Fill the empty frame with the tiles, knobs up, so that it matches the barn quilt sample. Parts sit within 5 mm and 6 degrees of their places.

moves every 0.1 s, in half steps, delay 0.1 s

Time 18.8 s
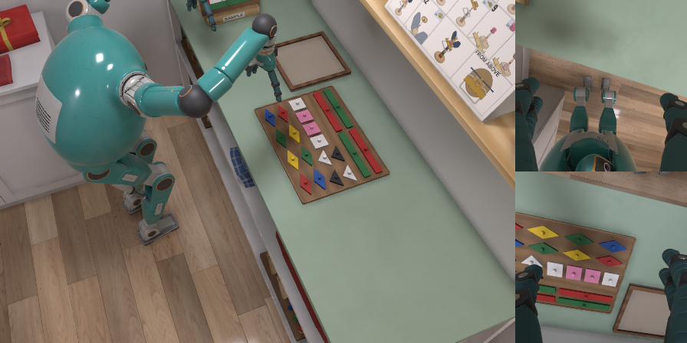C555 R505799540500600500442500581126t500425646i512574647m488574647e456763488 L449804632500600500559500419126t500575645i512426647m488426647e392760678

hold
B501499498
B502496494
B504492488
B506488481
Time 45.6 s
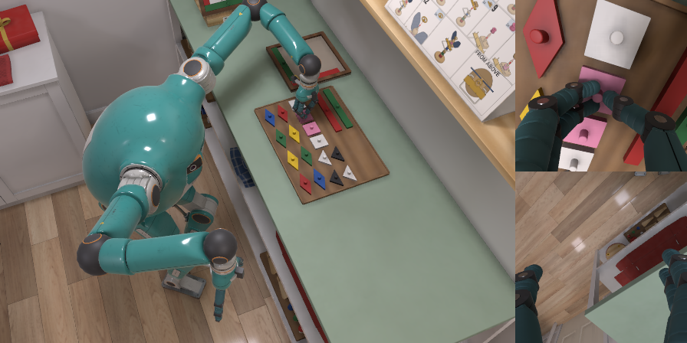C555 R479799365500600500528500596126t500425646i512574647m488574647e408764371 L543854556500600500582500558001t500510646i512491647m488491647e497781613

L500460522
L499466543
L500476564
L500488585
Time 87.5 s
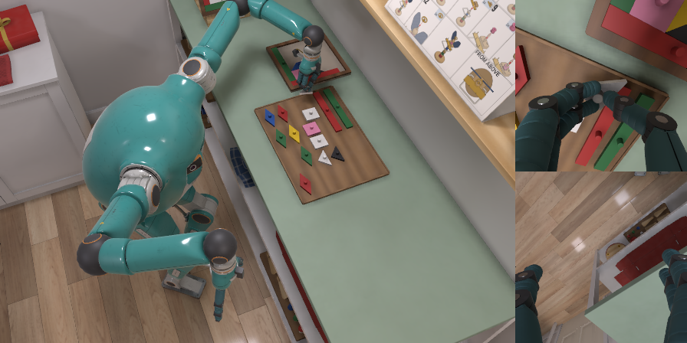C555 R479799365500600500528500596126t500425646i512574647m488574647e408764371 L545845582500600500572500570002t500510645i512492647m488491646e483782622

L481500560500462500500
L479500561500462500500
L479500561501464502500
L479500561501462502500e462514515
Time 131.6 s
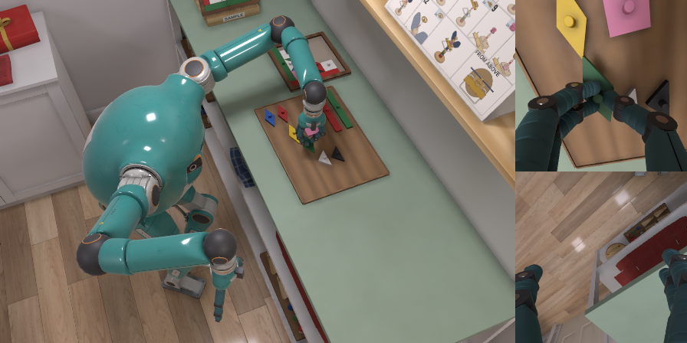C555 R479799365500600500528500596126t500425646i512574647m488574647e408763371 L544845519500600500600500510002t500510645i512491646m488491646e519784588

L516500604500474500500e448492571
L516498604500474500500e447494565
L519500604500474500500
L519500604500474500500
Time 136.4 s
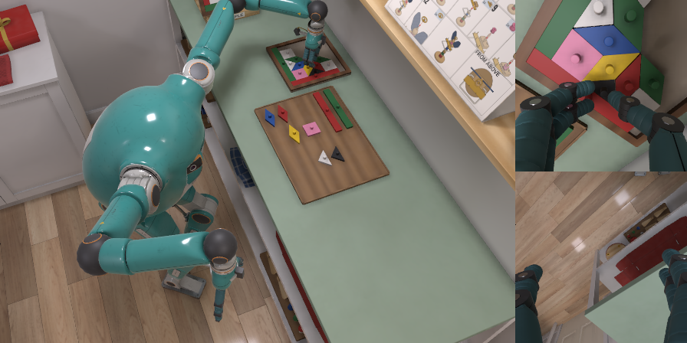C555 R479799365500600500528500596126t500425646i512574647m488574647e408763371 L550844611500600501553499585014t500516645i512485646m488485646e478782624

L448500403498514501500
L449500405498514501500
L449500405498512501500
L447502406498512501500
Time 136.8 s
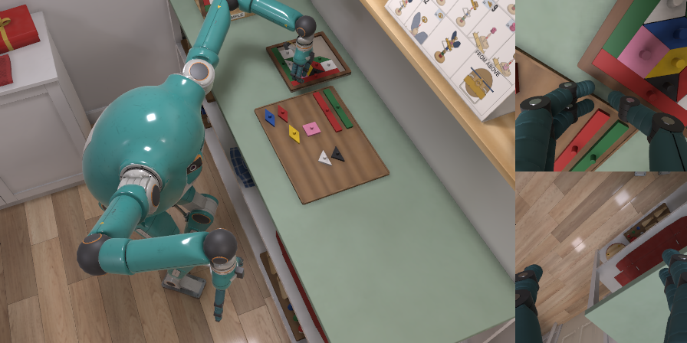C555 R479799365500600500528500596126t500425646i512574647m488574647e408763371 L539844590500600501561499579014t500516645i512485646m488485646e474780625

L446506404498512501500
L447510406498514501500
L453514416500514500500
L462518429500512500500
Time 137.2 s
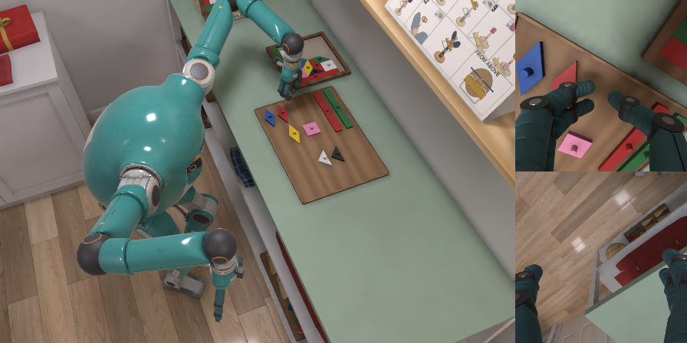C555 R479799365500600500528500596126t500425646i512574647m488574647e408763371 L528845570500600501568499573014t500516645i512485646m488485646e477780624

L473518451498510501500
L483516470498508501500
L491510487
hold
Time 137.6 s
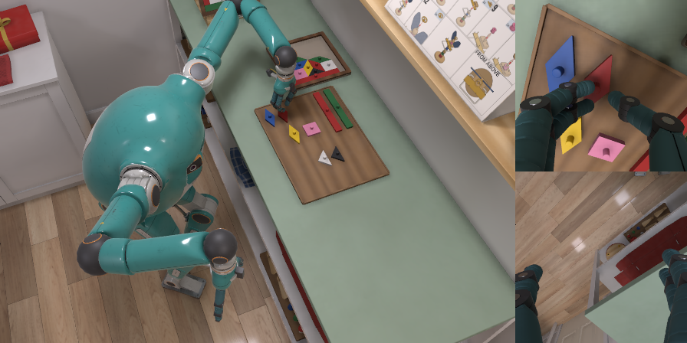C555 R479799365500600500528500596126t500425646i512574647m488574647e408763371 L523849560500600501573499568014t500516645i512485646m488485646e483782622

hold
hold
L502504499
L502510499
L503520501
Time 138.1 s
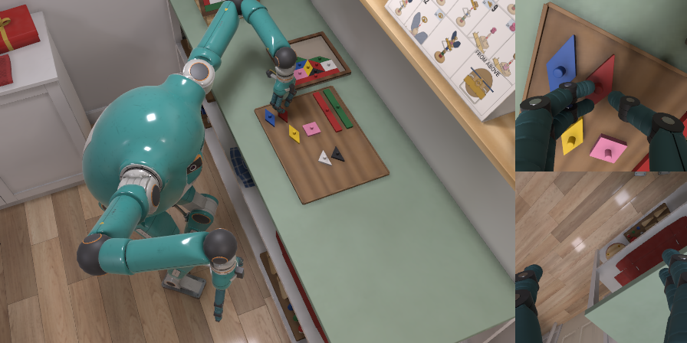C555 R479799365500600500528500596126t500425646i512574647m488574647e408763371 L523850560500600500573499568014t500516645i512485646m488485646e483782622

L501526502t500496500i500504500m500504500
L500520500i500505500m500505500
L499512498t500495500
L500506500t500495500i500505500m500505500
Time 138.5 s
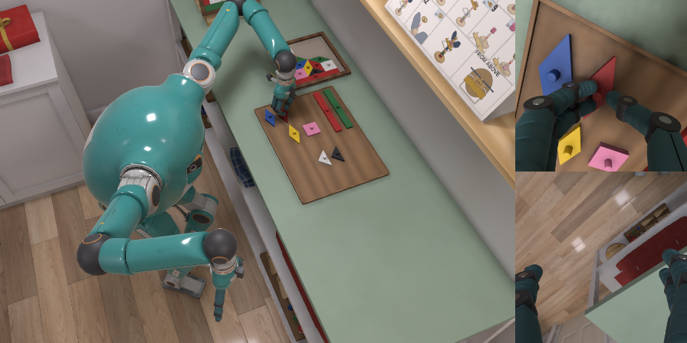C555 R479799365500600500528500596126t500425646i512574647m488574647e408763371 L523854560500600500573500568007t500513645i512488647m488488647e484783622

Lt500496500i500505500m500505500
Lt500498500i500505500m500505500
Lt500499499i500501499m500501499
L500500500
L500488500
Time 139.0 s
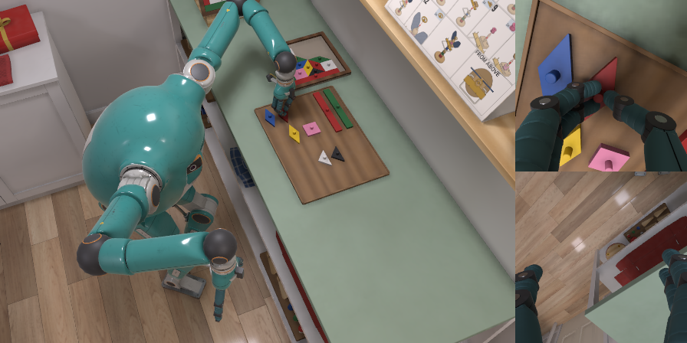C555 R479799365500600500528500596126t500425646i512574647m488574647e408763371 L523854560500600500573500568001t500511646i512492647m488492647e484783622

L501472502
L503462508500498500500
L505460518500496500500
L509466540500492500500
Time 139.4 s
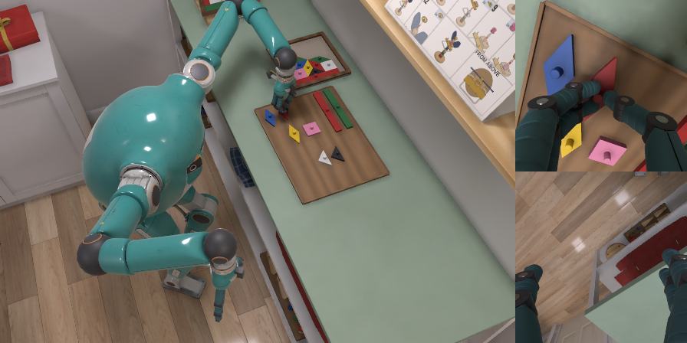C555 R479799365500600500528500596126t500425646i512574647m488574647e408763371 L523849561500600500573499569002t500510645i512491646m488491646e483782622

L513478558500488500500
L518490576500488500500
L523496588500488500500
L522500595501488502500
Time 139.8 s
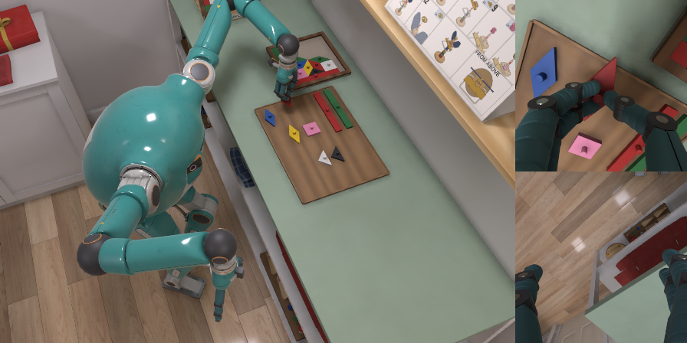C555 R479799365500600500528500596126t500425646i512574647m488574647e408763371 L526844572500600500567500574002t500510645i512491646m488491646e474779625

L522500595500488500500e462494508
L524500594500490500500
L524500594502490499500
L522500595502488499500
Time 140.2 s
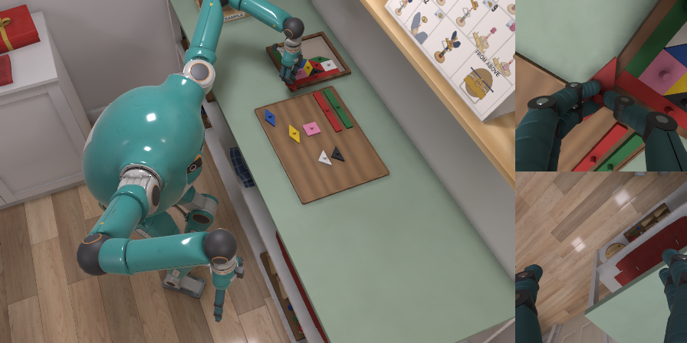C555 R479799365500600500528500596126t500425646i512574647m488574647e408763371 L531844593500600500561500579002t500510645i512491646m488491646e465777626

L521500593502488499500
L521500593500488500500
L523500592500488500500e506508501
L524500594502488499500
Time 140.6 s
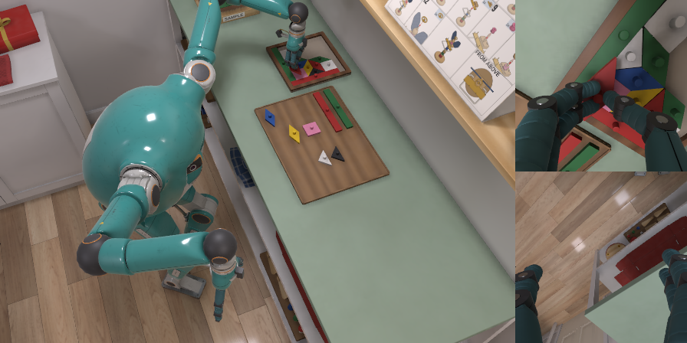C555 R479799365500600500528500596126t500425646i512574647m488574647e408763371 L535844613500600500554500584002t500510645i512491646m488491646e463775626

L523502592502488499500
L519504583502490499500
L516510570502490499500
L512514549500490500500
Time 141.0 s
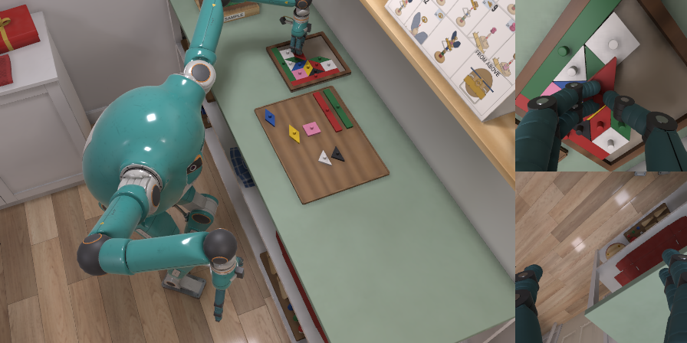C555 R479799365500600500528500596126t500425646i512574647m488574647e408764371 L540844633500600500546500589002t500510645i512491646m488491646e466777626

L507514529501492502500
L504510514
L502502503502498499500
hold
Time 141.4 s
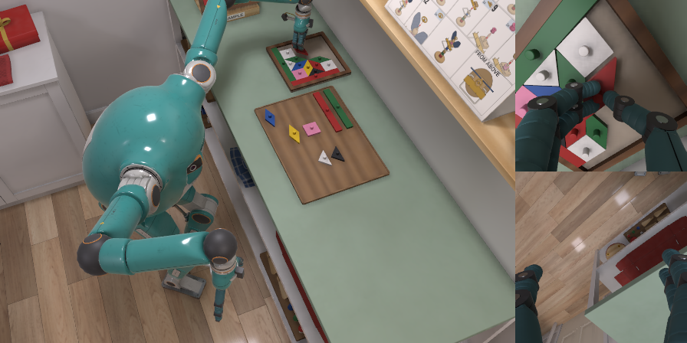C555 R479799365500600500528500596126t500425646i512574647m488574647e408764371 L541847640499600500541500591002t500510645i512491646m488491646e470779626

hold
L500510500
L499518503
L498524501
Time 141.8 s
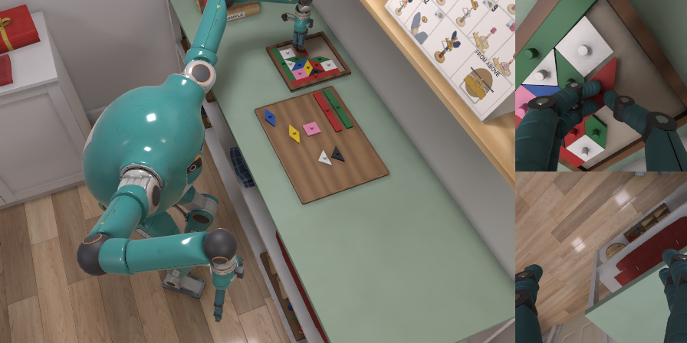C555 R479799365500600500528500596126t500425646i512574647m488574647e408764371 L542848640500600501541499591002t500510645i512491646m488491646e470778626

L500524500
L500522500
L499516498
L496508498
